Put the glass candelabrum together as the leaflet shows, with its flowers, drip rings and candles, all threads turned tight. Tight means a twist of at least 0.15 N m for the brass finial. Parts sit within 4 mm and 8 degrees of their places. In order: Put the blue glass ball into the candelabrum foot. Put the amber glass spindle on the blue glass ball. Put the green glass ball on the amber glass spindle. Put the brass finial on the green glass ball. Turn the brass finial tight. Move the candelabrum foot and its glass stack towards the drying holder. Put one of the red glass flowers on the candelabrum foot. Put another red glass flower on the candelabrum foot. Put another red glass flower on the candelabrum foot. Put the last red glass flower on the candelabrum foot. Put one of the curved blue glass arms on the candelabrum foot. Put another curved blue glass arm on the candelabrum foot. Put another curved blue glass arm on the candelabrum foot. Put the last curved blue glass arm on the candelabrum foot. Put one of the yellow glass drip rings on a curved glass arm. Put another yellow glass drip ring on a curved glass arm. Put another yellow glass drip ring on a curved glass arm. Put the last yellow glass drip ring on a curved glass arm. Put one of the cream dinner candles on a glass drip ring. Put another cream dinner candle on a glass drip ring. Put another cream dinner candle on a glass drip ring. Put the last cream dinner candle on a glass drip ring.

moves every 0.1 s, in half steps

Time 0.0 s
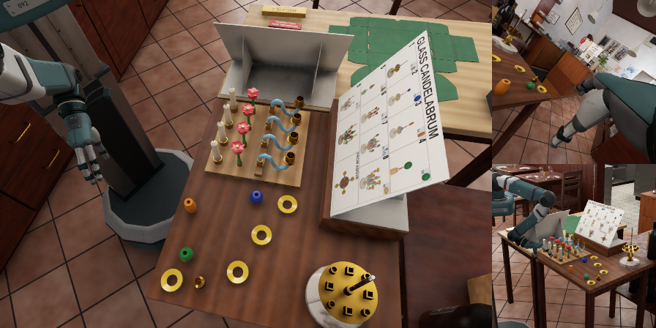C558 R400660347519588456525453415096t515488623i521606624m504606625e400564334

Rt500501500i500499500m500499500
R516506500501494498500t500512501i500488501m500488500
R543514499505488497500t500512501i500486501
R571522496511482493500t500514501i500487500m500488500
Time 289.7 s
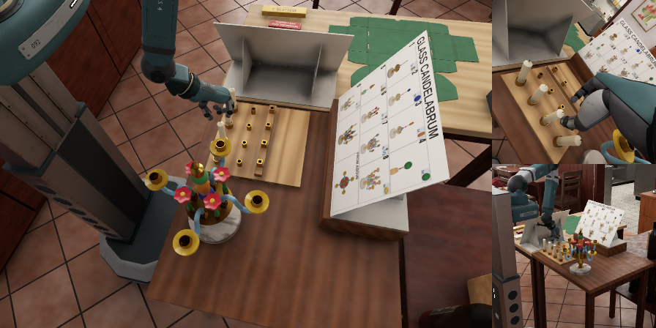C558 R473666391500600500599500513022t515521624i515572625m506543574e464526386

R499536502
R499546502
R500546500
R500536500
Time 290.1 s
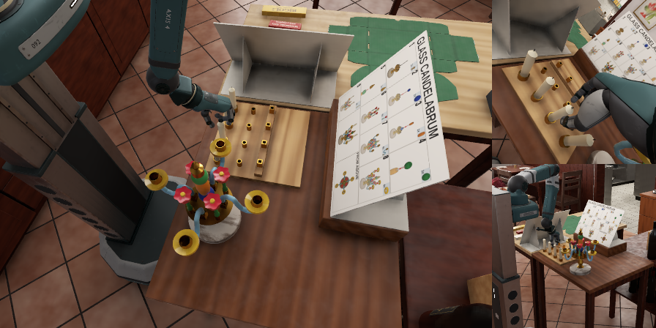C558 R473675391500600500599500513022t515521624i515572625m506543574e466536386

R500524500
R500512500
hold
hold
Rt500506500i499497500
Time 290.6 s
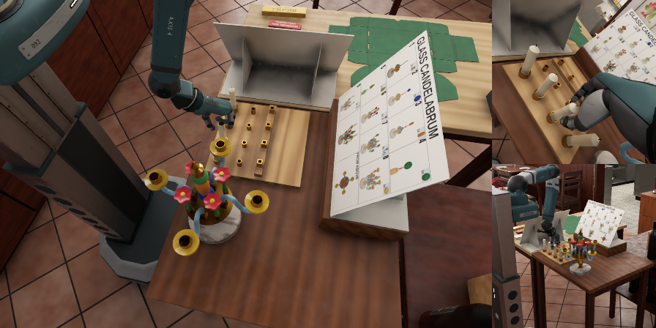C558 R473677391500600500599500513022t515521624i515572625m506543574e466539386

hold
Rt500505500i500497500
Rt500504500i500496500
Rt500504500
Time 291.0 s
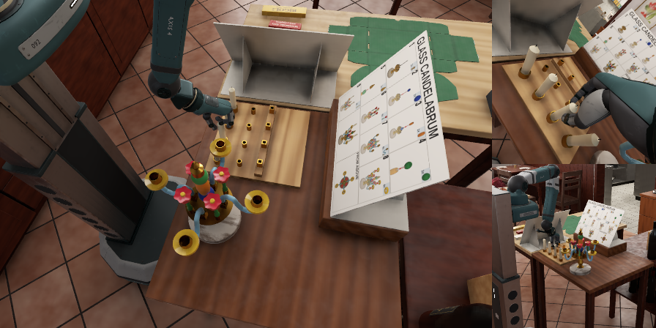C558 R473677391500600500599500513014t515527624i515569625m506543574e466539386

Rt500504500i500496500
Rt500504500i500496500
Rt500504500i500496500
Rt500504500i500496500
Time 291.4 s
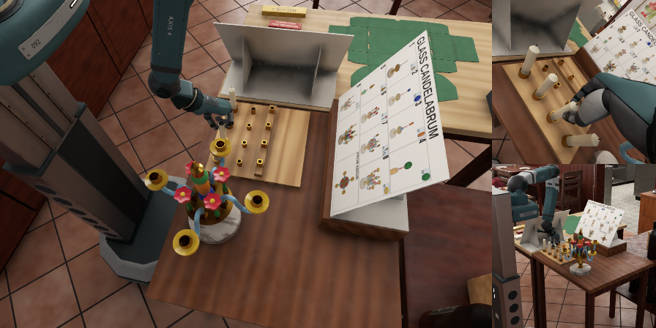C558 R473677391500600500599500513007t515532625i515565625m506543574e466539386

Rt500501500i500499500
Rt501505498i501495498m500500499
Rt501509497i502492497m500500497
R500498500t501510497i502491498
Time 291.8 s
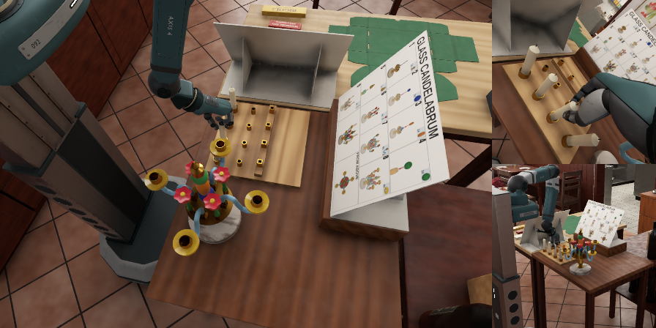C558 R473677391500600500599500513005t516533624i516564625m506543573e466539386

R500488500i501491498m500500497
R500476500m500500497
R500470500m500500497
R500470500m500500497
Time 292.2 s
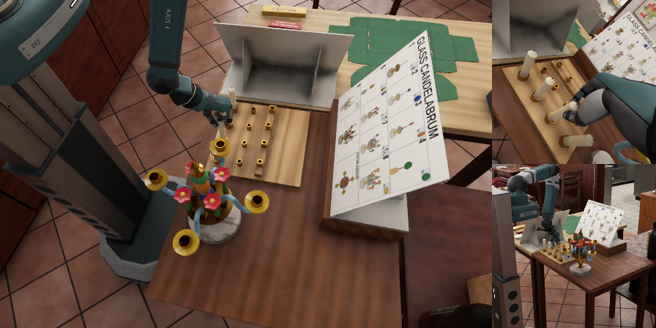C558 R473673391500600500599500513005t516533624i516564625m506543569e466535386

R500468500500500500500
R500466500m500500497
R500470500
R500478500m500500497
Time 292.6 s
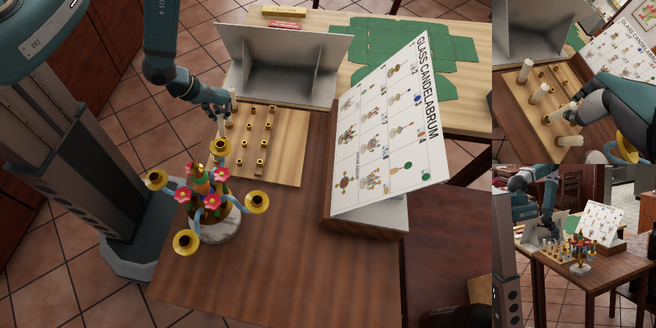C558 R473666391500600500599500513005t516533624i516564625m506544566e464528386

R500488500
hold
Rm500501499
hold
hold
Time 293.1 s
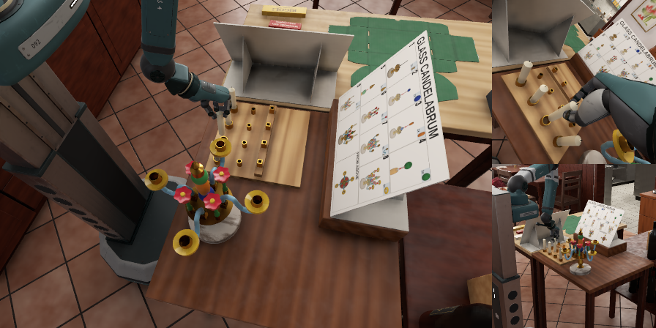C558 R473665391500600500599500513005t516533624i516564625m506544563e464526386

R503470497
R509440489500504500500
R522422474500510500500
R535420454500514500500
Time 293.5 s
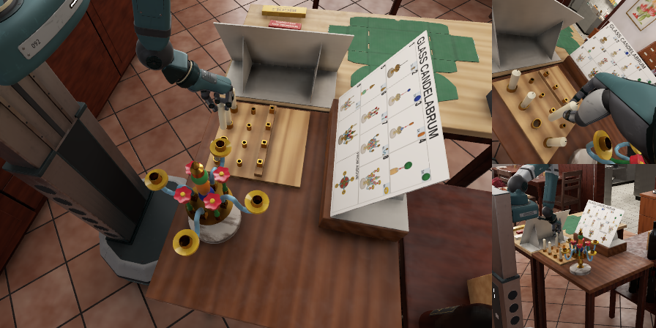C558 R476652387500600500600500508005t516533624i516564625m506544563e461514383

R546432435500520500500
R552448418500524500500
R552460408499524502500
R550468401499524502500
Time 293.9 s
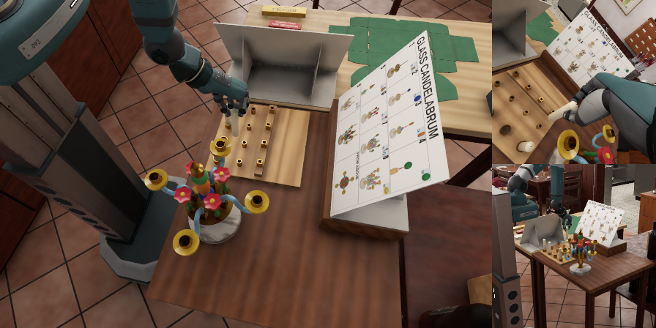C558 R487641370500600500600500491005t516533624i516564625m506544563e454501371

R546474398500524500500
R541476394500524500500
R535474392500524500500
R528474391500522500500
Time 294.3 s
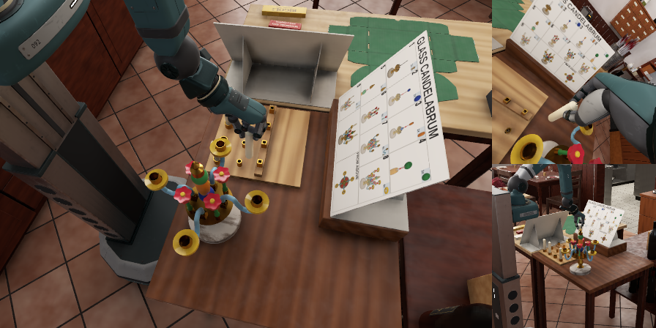C558 R496636348499600501596501473005t516533624i516564625m506544563e450497358

R522472389497522500500
R518472390498522499500
R512474398500520500500
R504478410499516502500
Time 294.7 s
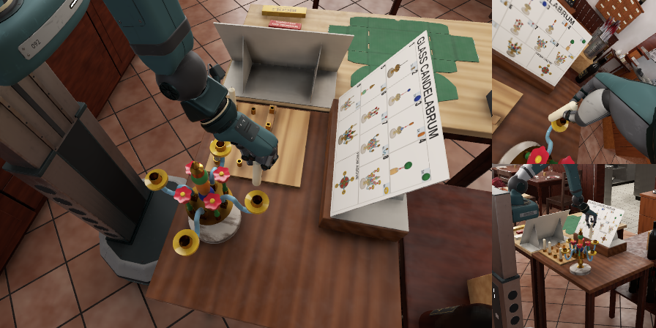C558 R500630326499600501591501459005t516533624i516564625m506544563e445495348

R499490435498512499500
R499502457498508499500
R499504479
hold
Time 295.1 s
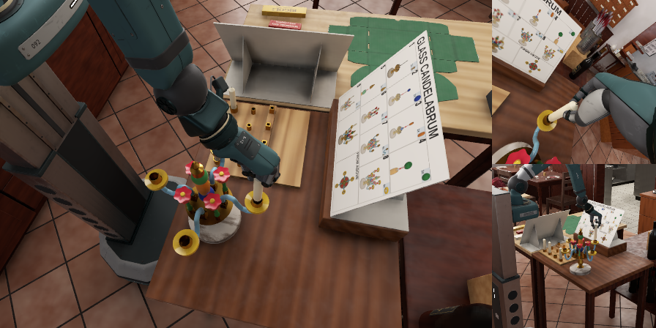C558 R500630319499600500589501455005t516533624i516564625m506544563e443496344

hold
hold
hold
hold
R498506499
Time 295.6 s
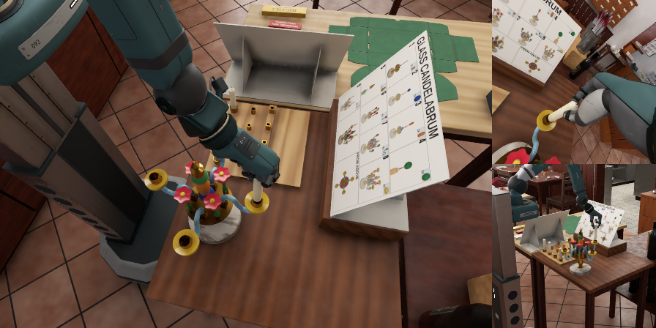C558 R500630319500600500589500455005t516533624i516564625m506544563e443496344

R497510500
R497514500
R499518502
R500522500
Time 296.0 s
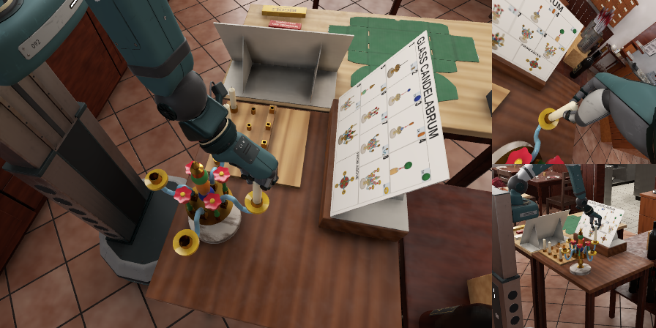C558 R499634319500600500589500455005t516533624i516564625m506544563e444498343

R497526500
R497522500
R497516500t501507498i501493498
Rt500502499i500498499
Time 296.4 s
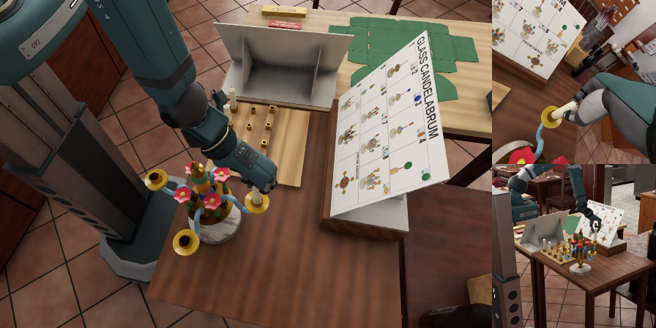C558 R499638319499600500589500455006t516533624i516564625m506544563e447502342

Rt500499500i500501500
R500500500t500497500i500503500
Rt500495500i500505500
Rt500491500i500508500m500499505
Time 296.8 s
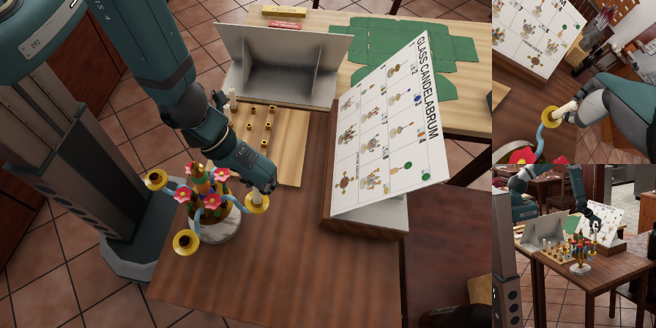C558 R499638319499600500589500455012t515529624i515568625m506544563e447502342

Ri500504500m500500506
Rm500500506
Rm500500506
hold
